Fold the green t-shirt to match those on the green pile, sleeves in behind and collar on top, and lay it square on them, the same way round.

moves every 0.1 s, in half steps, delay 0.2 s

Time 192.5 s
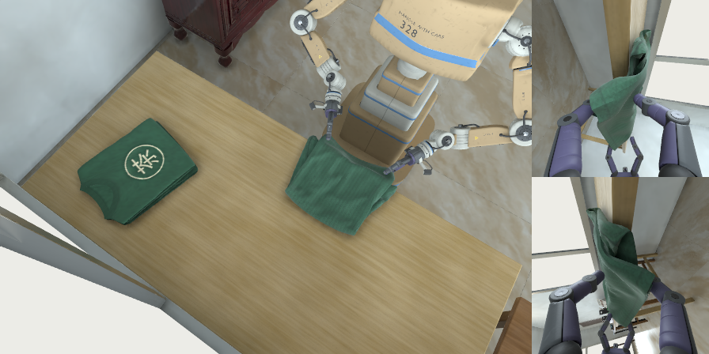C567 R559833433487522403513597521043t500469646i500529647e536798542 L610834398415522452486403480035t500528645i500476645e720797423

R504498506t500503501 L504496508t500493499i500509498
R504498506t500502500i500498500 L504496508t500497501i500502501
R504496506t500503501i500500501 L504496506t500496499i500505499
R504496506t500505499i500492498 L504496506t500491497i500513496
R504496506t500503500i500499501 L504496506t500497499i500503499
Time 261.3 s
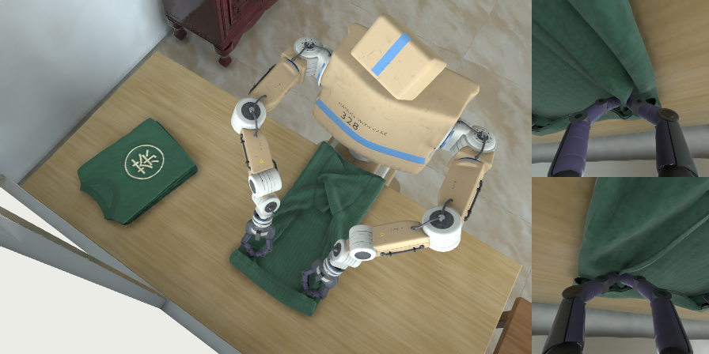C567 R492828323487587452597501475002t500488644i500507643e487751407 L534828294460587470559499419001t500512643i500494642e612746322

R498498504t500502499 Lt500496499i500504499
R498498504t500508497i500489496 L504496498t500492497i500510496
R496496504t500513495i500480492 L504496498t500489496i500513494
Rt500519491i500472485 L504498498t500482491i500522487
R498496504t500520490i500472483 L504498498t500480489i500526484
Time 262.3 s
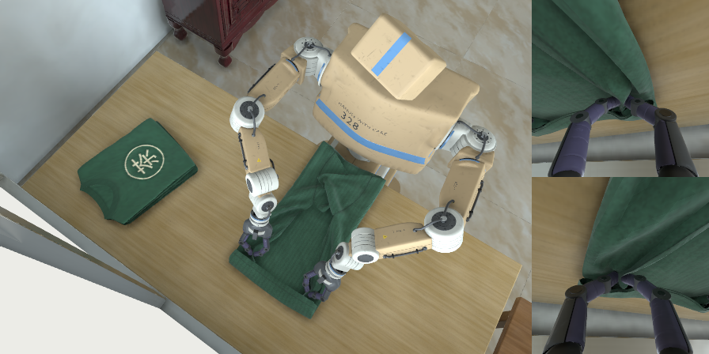C567 R490828323487587452597501475000t500491644i500508644e486751408 L535828292460587470559499419000t500511644i500494643e614746322

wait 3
R502494502498500498500 L500496502502500502500
R504492500 L498494504
R506492500496500496500 L498492506502500504500
R508490498496500494500 L496490506504500506500
R508490498496500492500 L494490506506500508500
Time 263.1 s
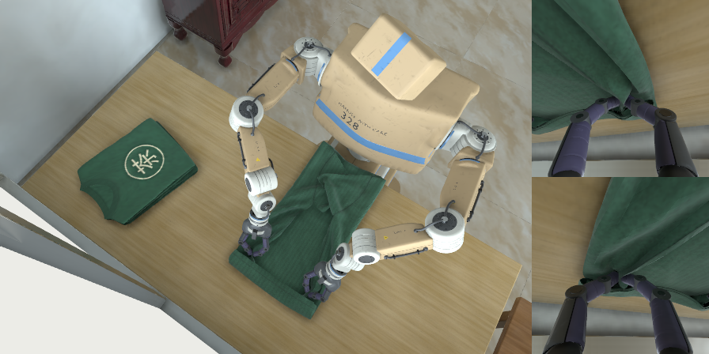C567 R490827323488586451597500475000t500491644i500508644e486751408 L535828292459587471559501419000t500511644i500494643e614746322

R510490496494500492500 L492490508506500508500
R512494496494500492500 L492492510506500508500
R512496494494500492500 L492496510506500510500
R512496494492500492500 L490498512506500510500
R514496494492500492500 L490498512506500508500
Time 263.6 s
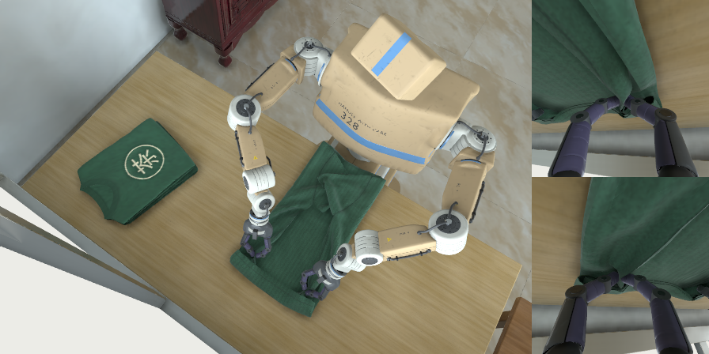C567 R492826321493585447597492475000t500491644i500508644e484752410 L533826294454585475558508419000t500511644i500494643e616746320

R514498494494498492500 L488496512506500508500
R516498494494498490500 L488496512506500510500
R516498492494500490500 L488498512506500510500
R516498492494500492500i500471482 L486498514506500508500e492508502
R516496492492500492500 L486498514506500508500e492508502
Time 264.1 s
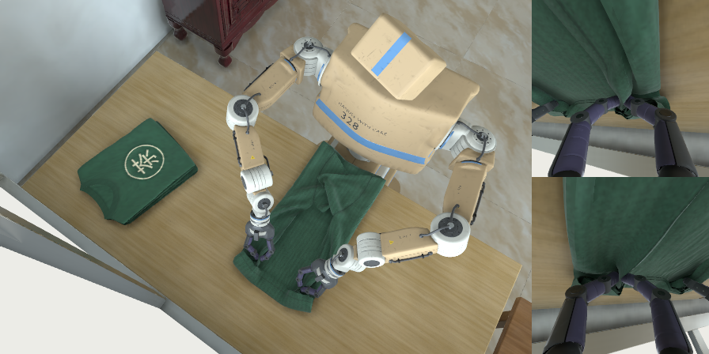C567 R496826319501582443596483476000t500491644i500508644e482754411 L529826297447582479558517420000t500511644i500494643e618749319

R516496492492500492500 L484496514506500510500e498508502
R516496492494500492500 L486498514504500508500e498514502
R514498494496500494500 L490498510504500506500e494514502
R512500496496500496500 L492500510504500506500
R508496498496500496500 L494496508
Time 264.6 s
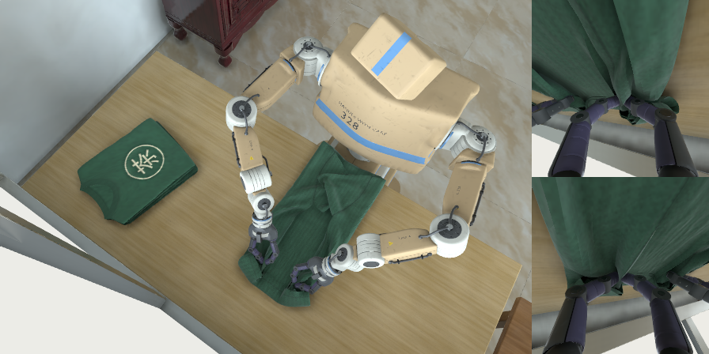C567 R500825316507578438594474478000t500491644i500508644e482756412 L524826300440579483556526421000t500511644i500494644e618751319

R504496500 L498496506
hold
hold
hold
hold
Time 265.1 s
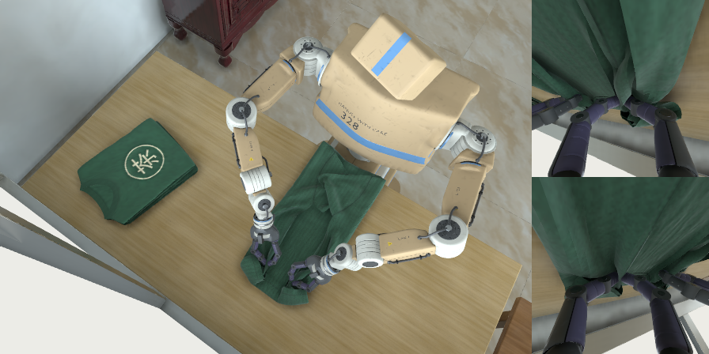C567 R502826315509577437593471478000t500491644i500508644e482758412 L523826301438577485555528422000t500511644i500494644e618752319

Rt500517491i500474485 Lt500482491i500525486
R500496504t500507497i500487494 L504496500t500492496i500511495
R498496504t500495501i500504500 L504494500t500504500i500495501
R498494504t500490502i500511502 L504494500t500509502i500487503
Rt500486502i500516502 L504496500t500512502i500482503
R500494504t500491501i500511502 L504496500t500509501i500487502
R498496504t500493501i500508501 L504496500t500506500i500492501
R498494506t500497500 L506494500
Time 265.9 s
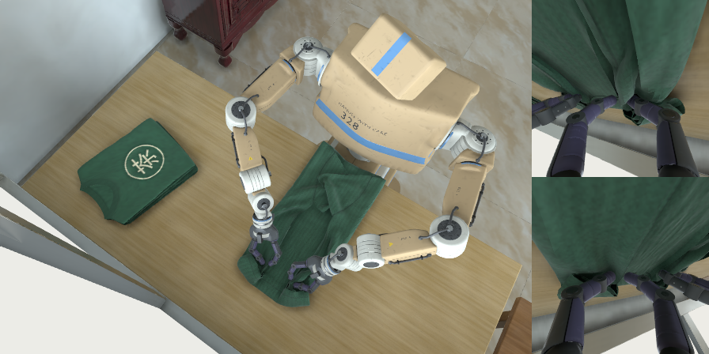C567 R501825315509577437593471478017t500482645i500516646e481758412 L523826301438577485555528422018t500519646i500484646e618752319

R500488508502498504500 L508488502496504498500t500501500
R502480510502494510500t500499500i500502500 L510480504492506498500t500501500
R502472514500490514500 L514472506488510496500i500499500
R501464518499486518500t500499500 L516464506484514494500t500501500i500498500
R499462522499482522500i500501500 L518462509478518491500
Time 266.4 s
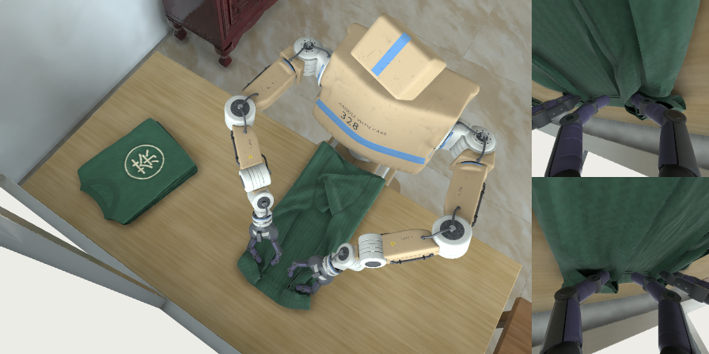C567 R501823317508578437595474480031t500476646i500524647e481756413 L525824300439577484554526420031t500524646i500477647e620750318

R497468520499480526500t500499500e500460502 L518466507476520489500t500501500
R497476518501478530500e504466498 L518474505472522489500
R498482516501478530500t500499500i500501500e506474496 L516482502472522489500t500501500
R498486516501476532500e504482498 L514486502470522489500
R498488514501478530500t500499500i500501500e506482498 L514488502472522487500t500501500i500499500
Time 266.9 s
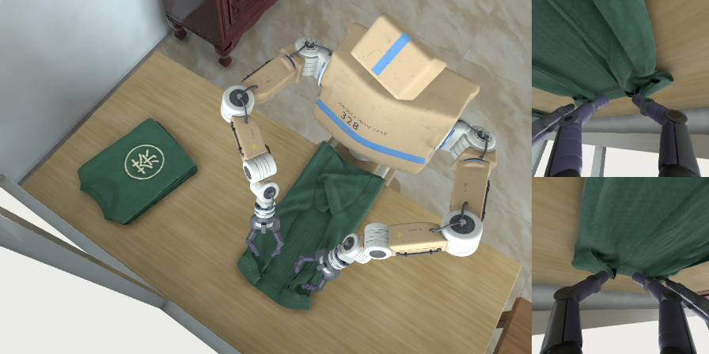C567 R500815321501578437600495496034t500475646i500525647e479747415 L529816301442578478540504409034t500526646i500475647e622741319

R496488514499478530500 L514488502470524487500
R496490514499476532500t500499500i500501500 L514490502472524487500e494480508
R496488514501476532500 L512488502472524489500e494478508
R498490514501476532500 L512490502470524489500
R498494512499478530500 L512494502470522489500
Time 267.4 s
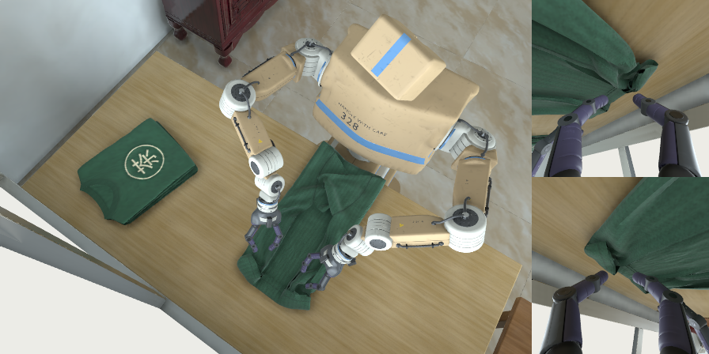C567 R498813324492577437595524518036t500473646i500526647e480741415 L532813301445578470519476405036t500527646i500474647e622735320

R498492510499478530500i500501500 L510492502470522489500t500501500i500499500
R498492510501478530500 L510492502472522489500
R498494510501478532500t500499500 L510494500472522489500
R496494510499476532500 L510494500470524487500e498502500
R496496510499476532500 L508496502470524487500e500506498
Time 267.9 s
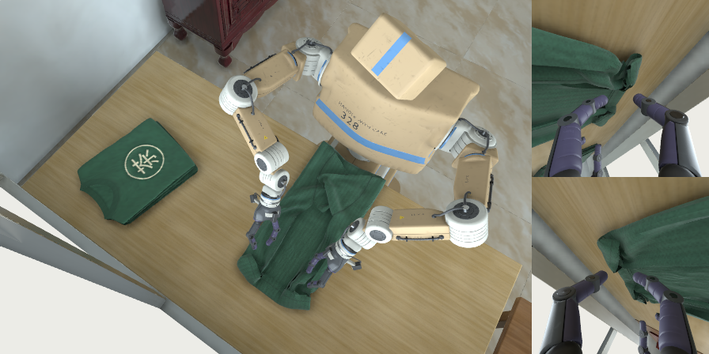C567 R497811327484574434579550537037t500473646i500527647e481737416 L535811301445574461495450413037t500527646i500473647e621730322

R498496508499478530500 L506496502472522489500
R500496506499480526500i500501500 L506496502474520491500t500501500i500499500
R500496504501482522500 L504496502478518491500e500506498
R500496504501486520500 L502496502482514493500e502514494
R500498504500490516500 L502498500486510496500
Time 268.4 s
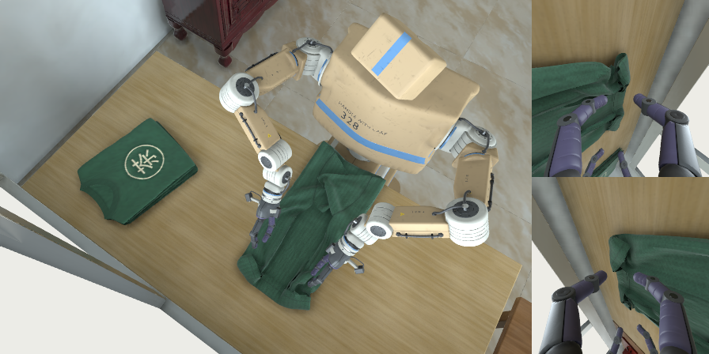C567 R496811329478568430552569551039t500472646i500527647e481734416 L537811301443568454472432433038t500528646i500473647e621729322

R500498502498492512500 L502498502490508496500
L502498502494504498500
hold
hold
R502500500 L500500500
